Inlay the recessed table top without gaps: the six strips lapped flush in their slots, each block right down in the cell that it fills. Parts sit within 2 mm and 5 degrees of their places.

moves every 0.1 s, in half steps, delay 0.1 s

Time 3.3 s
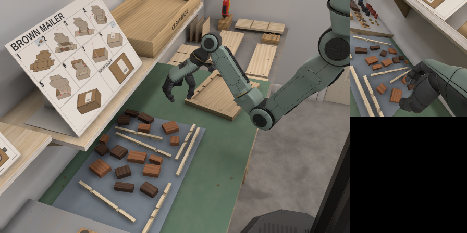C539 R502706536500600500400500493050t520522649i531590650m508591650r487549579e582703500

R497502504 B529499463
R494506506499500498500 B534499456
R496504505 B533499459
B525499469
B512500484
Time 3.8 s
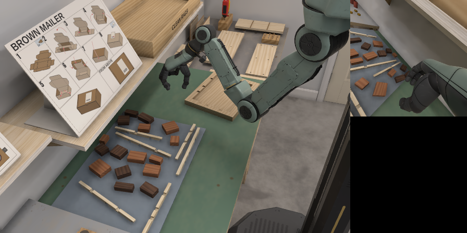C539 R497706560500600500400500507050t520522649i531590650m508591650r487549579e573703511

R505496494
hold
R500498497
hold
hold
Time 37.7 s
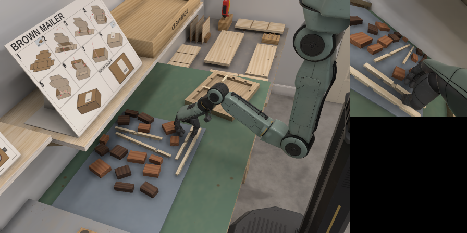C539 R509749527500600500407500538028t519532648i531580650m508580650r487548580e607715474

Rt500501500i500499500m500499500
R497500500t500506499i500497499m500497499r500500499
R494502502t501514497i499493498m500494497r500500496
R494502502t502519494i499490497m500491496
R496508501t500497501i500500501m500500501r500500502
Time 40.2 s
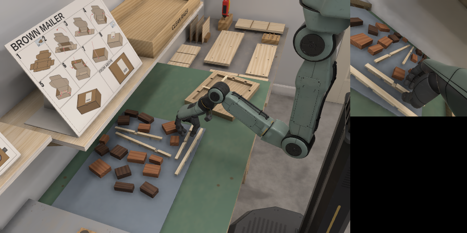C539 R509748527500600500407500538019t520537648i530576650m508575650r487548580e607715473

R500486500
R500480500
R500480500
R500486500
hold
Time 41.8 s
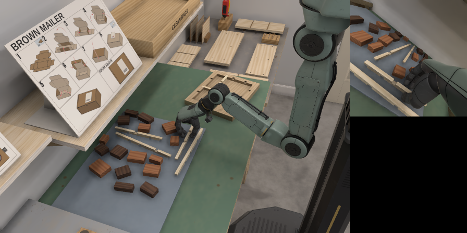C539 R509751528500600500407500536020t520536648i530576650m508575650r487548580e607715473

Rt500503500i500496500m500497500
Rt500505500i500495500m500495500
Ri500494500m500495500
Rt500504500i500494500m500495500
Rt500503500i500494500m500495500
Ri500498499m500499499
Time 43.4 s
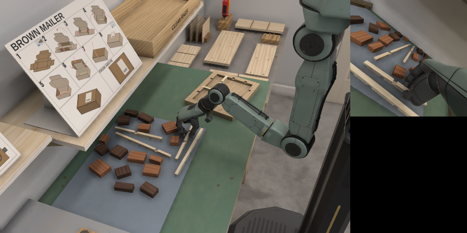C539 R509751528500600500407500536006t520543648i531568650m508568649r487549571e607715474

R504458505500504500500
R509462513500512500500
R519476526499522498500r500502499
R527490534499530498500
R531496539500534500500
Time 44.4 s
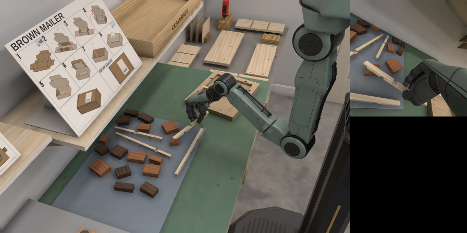C539 R520741543499600499431500572006t520543648i531568650m507568649r487552568e607715473

R532500541500536500500
R532500544500536500500
R532500544502538499500
R532500544502538499500
R533500543502536499500
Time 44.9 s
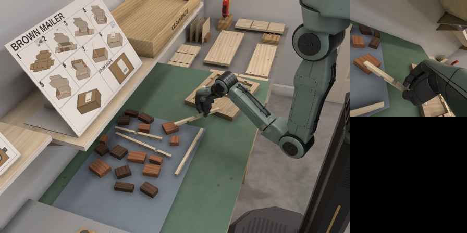C539 R529742555498600500461499592006t520543648i531568650m507568649r487552568e606715474

R533500543502536499500
R532500541502538499500
R530500542502538499500
R532500544500536500500
R532498544500536500500
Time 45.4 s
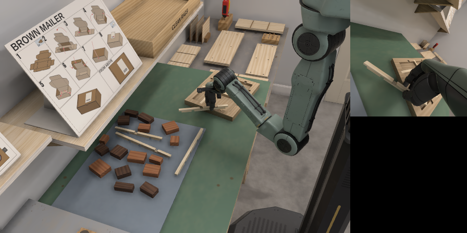C539 R539742566498600501496499600006t520543648i531568650m507568649r487552568e601715478

R533500543502536499500
R532500541502536499500
R532500541502538499500
R530500542502536499500
R529500541502534499500
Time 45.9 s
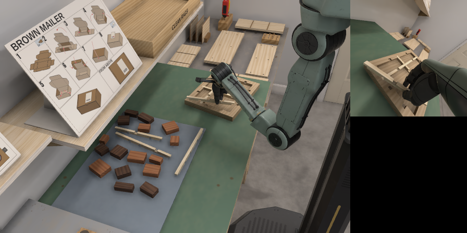C539 R548742578498600502531499595006t520543648i531568650m507568649r487552568e596714485

R527502534502530499500
R523508528499524498500
R515512521499518498500
R509514513502512499500
R507512507502508499500
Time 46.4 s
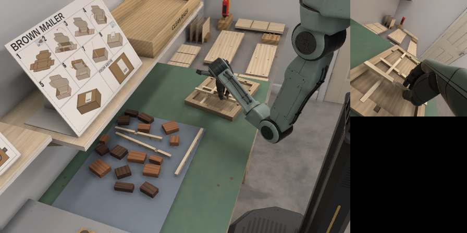C539 R555743587499600502554499584006t520543648i531568650m507568649r487552568e591713492

R502506503
hold
hold
Rt502521492m500491496
R500502500
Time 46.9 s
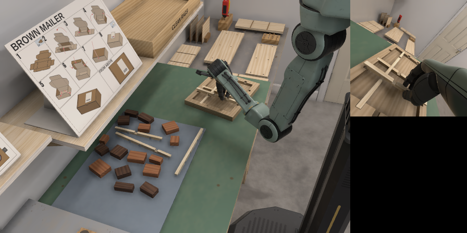C539 R555745588500600503557498582006t520543648i531568650m508568649r487552568e591713493

R503506500500498503500
R503508500
R500510500
R500510497
R504508495
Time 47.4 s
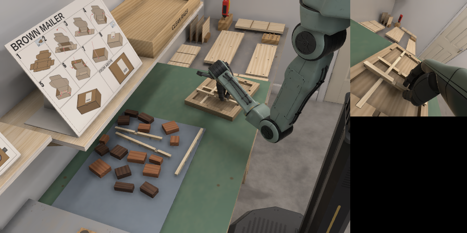C539 R556747588499600502556499583006t520543648i531568650m508569649r487552568e591713492

R504506495
R500506497
R500506500
R501504502
R502502503
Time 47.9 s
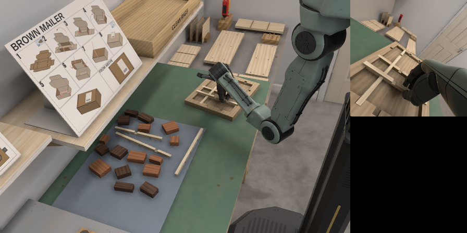C539 R556749588499600502556499583006t520543648i531568650m508569649r487552568e592713491

R504502505
hold
R500502503
R497502502
hold
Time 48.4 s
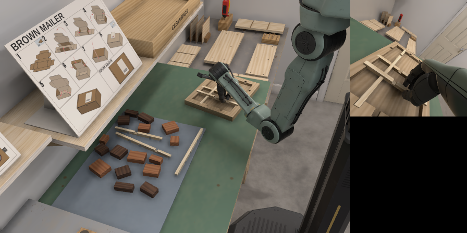C539 R556749588499600502556499583006t520543648i531568650m508568649r487552568e592713492

R497502500
R495502496
R498502497
hold
R502502499
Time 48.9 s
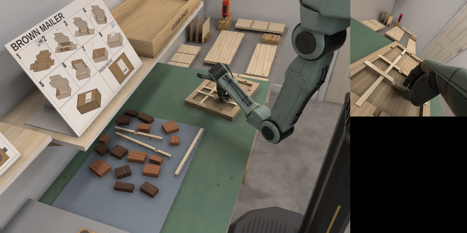C539 R556750588499600503556499583006t520543648i531568650m508569649r487552568e592713491

R504502502
hold
R500502500
hold
R500502500
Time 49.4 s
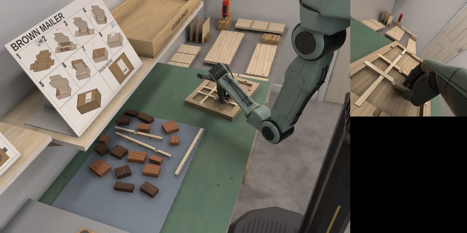C539 R556750588499600502556499583006t520543648i531568650m508568649r487552568e592713491

hold
hold
Rt502516495i498491497m499493498
Rt501506498i499497499m500498499
Rt500499500i500501500m500500499
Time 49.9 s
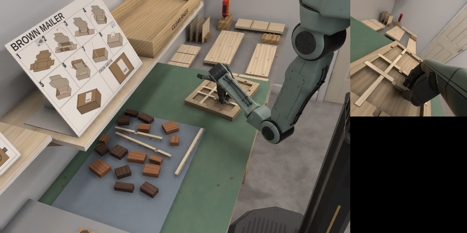C539 R556750588499600502556499583007t520542648i531568650m508569650r487552568e592713491

Rm500501500
Ri500501500m500501500
Rt500500499m500501500
Rt500498500i500503500m500503500
Rt500497500
Rm500502500
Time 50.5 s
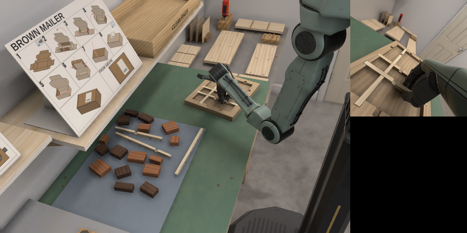C539 R556750588499600502556499583012t520540648i531571650m508571650r487552568e592713491

Rt500499500i500503500m500502500r500498504
R499498498i500502500r500499506
R499488498r500499506
R497474500t500499501i500501500m500502500r500499506
R490464497r500498505
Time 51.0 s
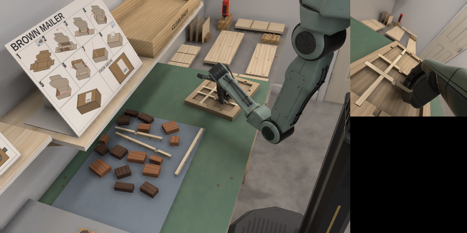C539 R556749588499600502556499583017t520538648i531575650m508574650r487551573e592713491

R480460492m500501500r500498504
R454472484
R428486476
R412496467r500500501
R406500462497498500500
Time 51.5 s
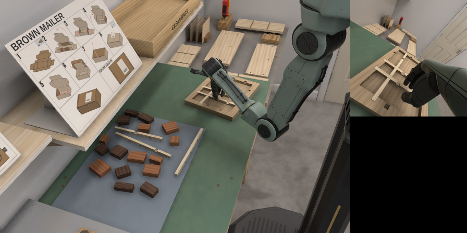C539 R546741585499600503556498583019t519537649i531575650m508576650r487548579e587712494

R402500460
R401500458
R403500454
R404500453498498501500
R406500452
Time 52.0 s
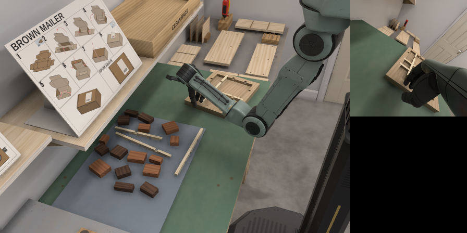C539 R519741573500600502556498583019t519537649i531575650m508576650r487548580e574709497

R408500448498498501500
R409498445
R412498443
R414500439
R414500436498498501500
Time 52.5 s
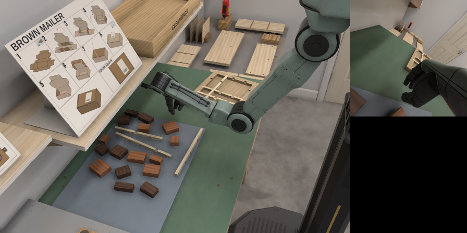C539 R494741559500600502555498584019t519537649i531575650m508576650r487548580e558703496

R416498435
R419498433497498500500
R420500430
R421500429
R428498431
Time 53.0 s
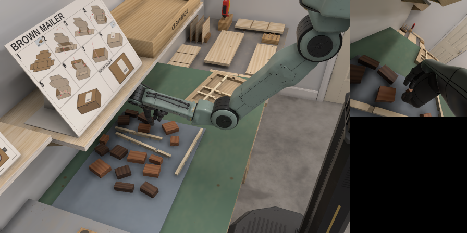C539 R471742540500600501554499584019t519537649i531575650m508576650r487548580e541693491

R433498435497498502500
R443502445
R456504456
R471508469
R483510483
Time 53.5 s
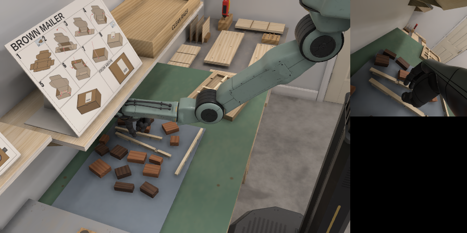C539 R454742524500600500553500585019t519537649i531575650m508576650r487548580e526680485

R493508493
hold
hold
R500500500
hold
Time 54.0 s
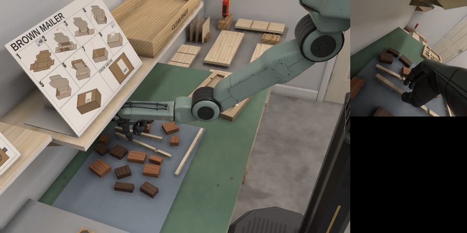C539 R451744521500600500553500585019t519537649i531575650m508576650r487548580e524677484

R500502500
R500518500
R503536500
R503536500
R500524500500500500500
hold
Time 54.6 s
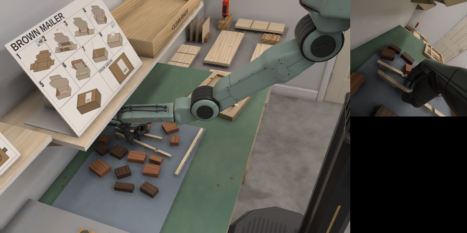C539 R451750521500600500553500585019t519537649i531575650m508576650r487548580e523676484

R500502500
hold
Rt500503500i500497500m500498500
Rt500506500i500494500m500495500
Rt500506500i500494500m500495500
Rt500506500i500494500m500495500
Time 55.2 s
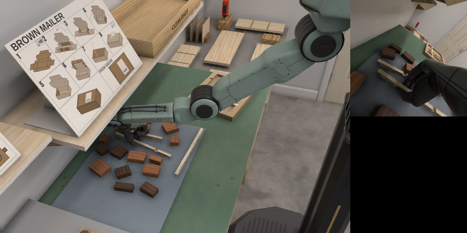C539 R451751521500600500553500585014t520540649i531572650m508574650r487548580e522676484

Rt500501499i500498499m500495500
Rt500503499i499497499m500499500
Rt501512496i499494498m500497498r500500498
Rt502521493i498491497m499494496r500500496
Rt503525491i498488496m499490495
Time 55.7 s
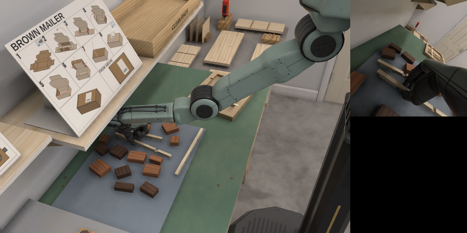C539 R451751521500600500553500585008t519542649i531569650m508570650r487548579e522676484

Rr500500496
Ri498487495r500500497
Rr500500497
Rm499489495r500501497
R500498500
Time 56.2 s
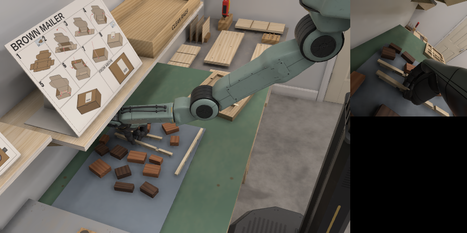C539 R451751521500600500553500585006t519544649i532568650m508570650r487548573e522676484

R500488500i497488496r500501497
R501474502
R505462504500498500500r500501497
R510458507500496500500
R526472516499490498500
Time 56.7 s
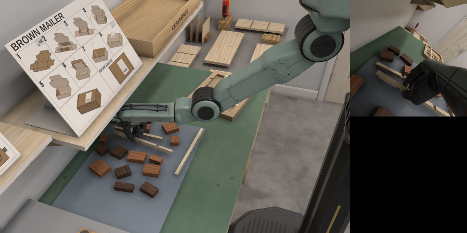C539 R452746522500600500553500585006t519544649i531568650m508570650r487550569e524678484

R542486524500484497500i497488495r500501499
R552496531502482499500
R559498537500478500500
R566500541502476499500
R573500543502474499500
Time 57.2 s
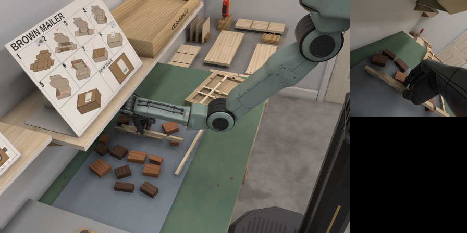C539 R463741529500600500539500592006t519544649i531568650m508570650r487551567e540693486

R580502549502470499500
R585502552502468499500
R589502554502468499500
R589500554502466499500
R589502554502466499500
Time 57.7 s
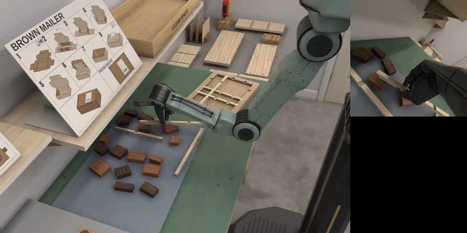C539 R485741542500600501511499599006t519544649i531568650m508570650r487551567e565707487

R589502554502468499500
R589500554502468499500
R590500553503466500500
R590500553503466500500
R587500553502468499500
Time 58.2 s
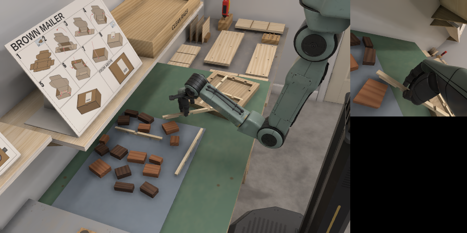C539 R510742557500600501479499598006t519544649i531568650m508570650r487551567e589714485

R585500552502470499500
R581500550503470500500
R580500549503470500500
R578500547503472498500
R577500548503472498500
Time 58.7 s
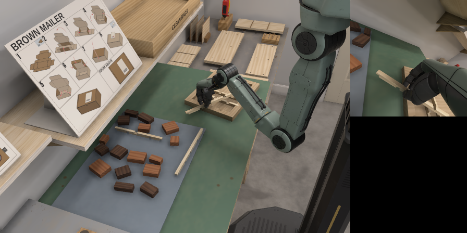C539 R531741570499600502453498588006t519544649i531568650m508570650r487551567e600715480

R577502548502472499500
R578500547502472499500
R578500547502472499500
R569504541502474499500
R557508535502478499500
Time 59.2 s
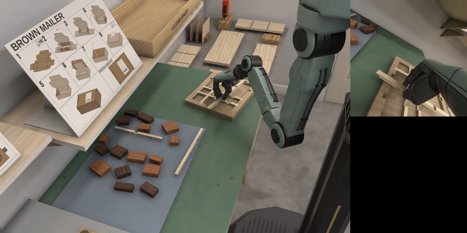C539 R555742584498600504429496570006t519544649i531568650m508570650r487551567e600715486

R539512526500486497500
R522516514499492498500
R509514506
R504506502
R502500499502500499500
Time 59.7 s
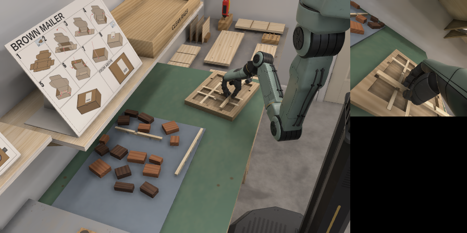C539 R564745590498600503420496560006t519544649i531568650m508570650r487551567e601714492

hold
hold
R500502503498498501500
R500506503497498502500
R501508502497500502500
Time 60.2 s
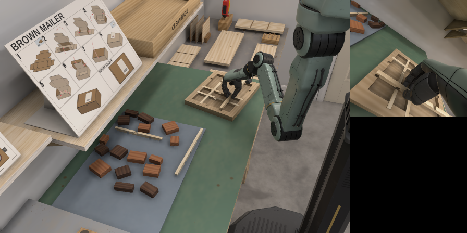C539 R564745590498600503420496560006t519544649i531568650m508570650r487551567e601714492

R501510502
R499510498
R495508496
R495506496
R497506500t505523492
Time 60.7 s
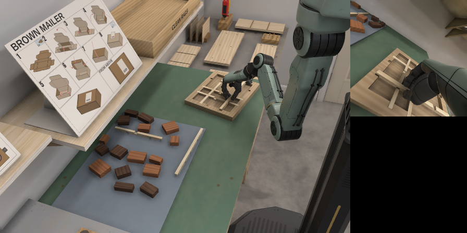C539 R564748590497600502420496560006t519544649i531568650m508570650r487551567e601714492

R500506500
R502504499
R503504498
R505504496
R505504496
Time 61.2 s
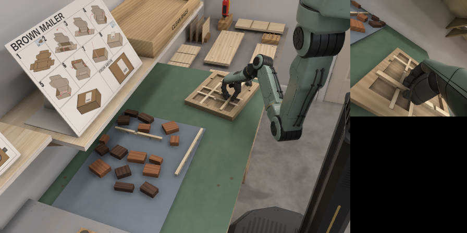C539 R564749590497600502420496560006t519544649i531568650m508570650r487551567e601714492

R503502500
R501504502
hold
R498502501
R497502502
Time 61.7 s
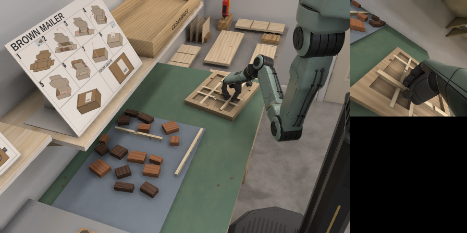C539 R565749590497600502420496560006t519544649i531569650m508570650r487551567e601714492

hold
R497500500
R498500497
R502502496
hold
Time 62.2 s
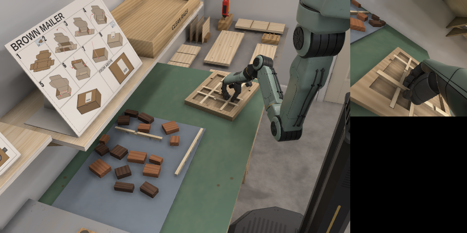C539 R564750590497600502420496560006t519544649i531568650m508570650r487551567e601714492

R500504500
hold
hold
Rt504522492m499489494
Rt502510497i499494498m500495497
